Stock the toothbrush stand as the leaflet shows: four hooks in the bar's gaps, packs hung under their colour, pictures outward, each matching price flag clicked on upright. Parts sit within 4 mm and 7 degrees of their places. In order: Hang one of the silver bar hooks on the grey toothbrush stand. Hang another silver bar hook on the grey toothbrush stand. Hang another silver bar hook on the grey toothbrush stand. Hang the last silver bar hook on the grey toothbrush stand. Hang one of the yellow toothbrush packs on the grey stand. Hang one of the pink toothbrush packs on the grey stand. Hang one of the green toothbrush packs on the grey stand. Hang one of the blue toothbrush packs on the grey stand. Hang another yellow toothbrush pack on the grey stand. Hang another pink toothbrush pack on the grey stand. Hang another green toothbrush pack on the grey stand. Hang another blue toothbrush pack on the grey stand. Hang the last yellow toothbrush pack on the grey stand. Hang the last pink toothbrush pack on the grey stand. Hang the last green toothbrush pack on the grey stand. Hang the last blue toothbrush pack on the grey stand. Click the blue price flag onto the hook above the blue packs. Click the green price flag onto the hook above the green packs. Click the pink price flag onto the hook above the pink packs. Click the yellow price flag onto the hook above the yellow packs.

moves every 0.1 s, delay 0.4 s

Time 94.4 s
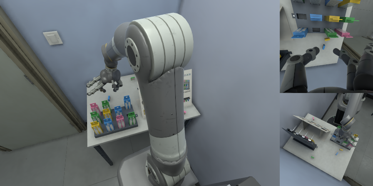C549 R445641377477597504407479471044t500465676i530622659m500533678r470624657e504526299 E477549

hold
R500500500
hold
hold
R500509500
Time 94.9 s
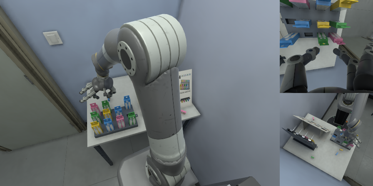C549 R437646370477597504406479472044t500465676i530622659m500533678r470624657e501527299 E477549

R500518500
R500521500
R501519500
R501516500500499500500
R500513500
R500508500
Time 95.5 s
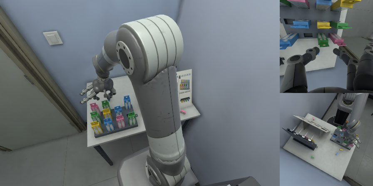C549 R437650370477597504406479472044t500465676i530622659m500533678r470624657e500528301 E477549

R500503499
hold
hold
hold
Rt500506500i500502498m500494500
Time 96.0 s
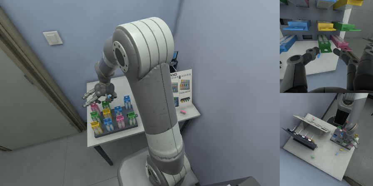C549 R437658370477597503406479472044t500465676i530622659m500533678r470624657e498530305 E477549

hold
hold
Rt500503499m500496499r500499501
Rt500503499i500499500m500494498r500496504
Ri500497502r500494505
Rt500505499i500497503m500493498r500492506
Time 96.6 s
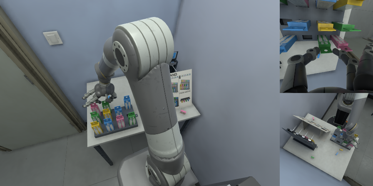C549 R437658370477597503407479472038t500468676i530622660m500529678r470624657e498529305 E477549

Ri500499501r500492506
Rr500493505
hold
Ri500499500r500495504
R500495500r500495504
